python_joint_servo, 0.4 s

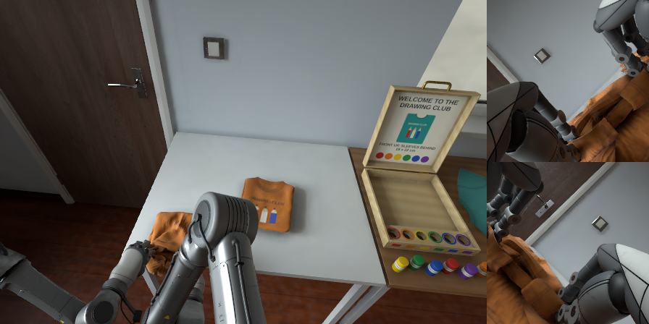R joints 105 6 -129 117 -164 101 -34, 560 12 35, 67 3 -74, 71 24 66, 0, tips 17 42 136, 26 56 136, 10 56 138, -11 51 132. L joints 65 53 -119 125 -34 -92 119, 554 158 36, 67 3 -74, -73 18 -66, 0, tips 17 -41 135, 26 -55 136, 6 -57 137, -12 -51 131. Torso joints 632. Base. Camera 178 -171 863, 71 8 -70, 14 -99 4
right.servo_j([1.830, 0.098, -2.248, 2.043, -2.861, 1.758, -0.591])
right.gripper.move(0.000)
right.move_thumb(0.017, 0.042, 0.136)
right.move_index(0.026, 0.056, 0.136)
right.move_middle(0.010, 0.056, 0.138)
right.move_ring(-0.011, 0.051, 0.132)
left.servo_j([1.126, 0.925, -2.078, 2.190, -0.600, -1.608, 2.078])
left.gripper.move(0.000)
left.move_thumb(0.017, -0.041, 0.135)
left.move_index(0.026, -0.055, 0.136)
left.move_middle(0.006, -0.057, 0.137)
left.move_ring(-0.012, -0.051, 0.131)
torso.move(0.632)
base.move(0.000, 0.000, 0.000)

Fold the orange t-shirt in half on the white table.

right.servo_j([1.814, 0.078, -2.266, 2.014, -2.860, 1.743, -0.583])
right.move_thumb(0.022, 0.078, 0.119)
right.move_index(0.020, 0.036, 0.127)
right.move_middle(0.006, 0.042, 0.130)
right.move_ring(-0.011, 0.052, 0.131)
left.servo_j([1.111, 0.910, -2.082, 2.155, -0.608, -1.599, 2.094])
left.move_thumb(0.021, -0.075, 0.119)
left.move_index(0.020, -0.035, 0.127)
left.move_middle(0.006, -0.046, 0.131)
left.move_ring(-0.012, -0.052, 0.131)
